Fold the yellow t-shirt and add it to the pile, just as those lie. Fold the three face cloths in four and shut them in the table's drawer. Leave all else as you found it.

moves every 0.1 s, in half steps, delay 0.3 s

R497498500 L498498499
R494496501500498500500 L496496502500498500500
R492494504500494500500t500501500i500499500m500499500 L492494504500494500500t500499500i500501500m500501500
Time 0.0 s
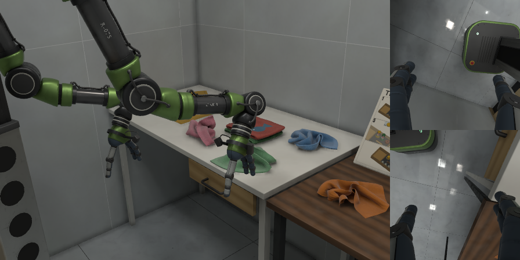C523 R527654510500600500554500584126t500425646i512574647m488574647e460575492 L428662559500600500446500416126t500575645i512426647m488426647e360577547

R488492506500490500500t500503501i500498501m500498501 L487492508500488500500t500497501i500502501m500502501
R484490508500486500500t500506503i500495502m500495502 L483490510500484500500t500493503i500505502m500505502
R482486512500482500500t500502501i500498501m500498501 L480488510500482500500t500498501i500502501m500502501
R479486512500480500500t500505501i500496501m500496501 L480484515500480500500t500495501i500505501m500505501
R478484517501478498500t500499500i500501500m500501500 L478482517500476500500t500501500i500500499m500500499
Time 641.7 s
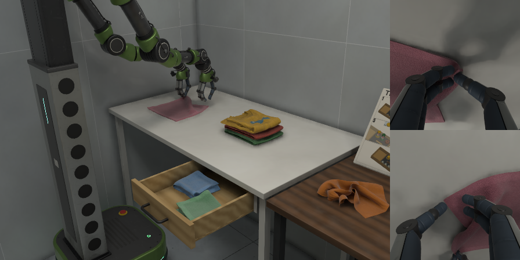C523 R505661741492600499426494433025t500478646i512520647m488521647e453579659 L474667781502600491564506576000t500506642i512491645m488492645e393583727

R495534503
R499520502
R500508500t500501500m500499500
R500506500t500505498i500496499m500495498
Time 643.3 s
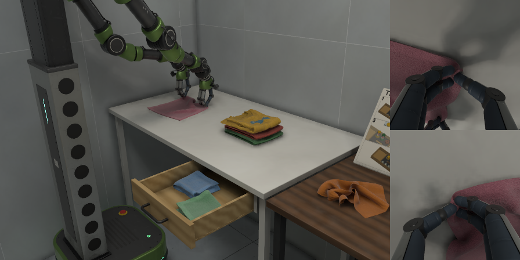C523 R504672747492600499433494426000t500494640i512508643m488507643e459569672 L474668781502600491564506576000t500506642i512491645m488492645e393583727

Ri500488495
Rt500513494m500488495
hold
Ri500487495
Rt500513493m500487494
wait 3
R502500491500504500500 L501492498502502501500
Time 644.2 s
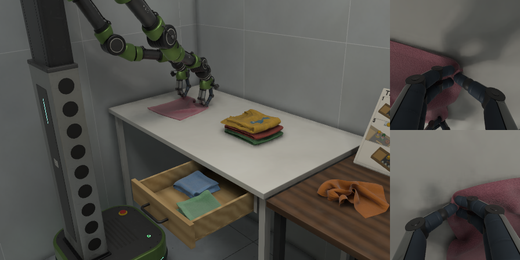C523 R504672747492600499433494426000t500495641i512508644m488507644e460568672 L474668781502600491564506576000t500506642i512491645m488492645e393583727

R503498487502508501500 L504486498503504500500
R507494482502514501500 L507476498501506498500
R510488478503518500500i500487494 L505470497502506497500
R513480474503522500500 L503460497
R511470473503526500500t500514493 L498454496504500498500
R510464475503528500500 L497450495504498498500
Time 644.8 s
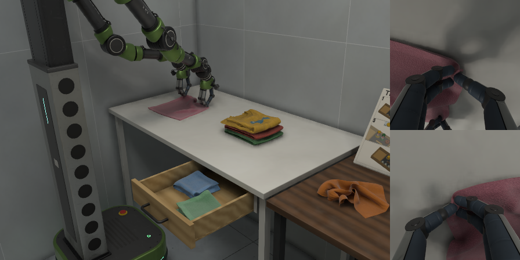C523 R505672746492600500430494429000t500495641i512507644m488507644e459570670 L475666781502600491566505575000t500506642i512491645m488492645e393583727

R509458476501528498500 L493450492502496497500
R509452479502524497500i500487494m500486494 L493450492502496497500
R508446478502518497500 L489454491501496498500
R503436477502512497500 L488458490502496497500
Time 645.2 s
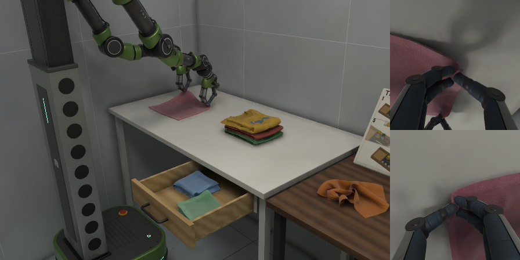C523 R507668743492600502421495439000t500495641i512507644m488507644e455577662 L475659781503600493567503574000t500506642i512491645m488492645e390585724

R498426478502510497500 L484464488504496498500
R490428477502508494500 L479470481504496498500
R482438475502506494500i500487494 L475474477505496497500
R470454471503504493500 L470480473
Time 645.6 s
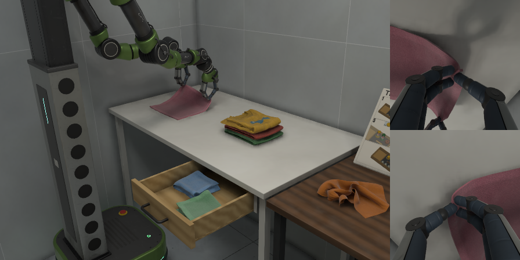C523 R509658738494600505413498451000t500495641i512507644m488507645e451582656 L474650779505600495565500576000t500506642i512491645m488492645e387587722

R463466470502504494500 L470484476502498497500
R463478470502502494500 L475488480502500497500
R470486476 L480492484
R483494483501500498500 L488496490503500500500
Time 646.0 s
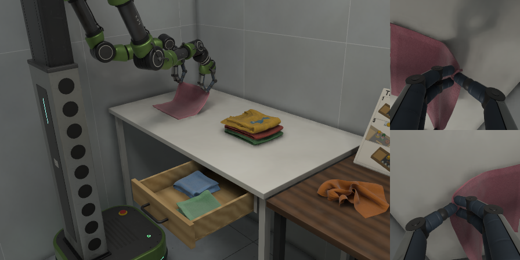C523 R506647734498600507411502455000t500495641i512507644m488507645e446586648 L470645776507600498563497578000t500507642i512491645m488492645e381589717

L494498495
R497500498
hold
hold
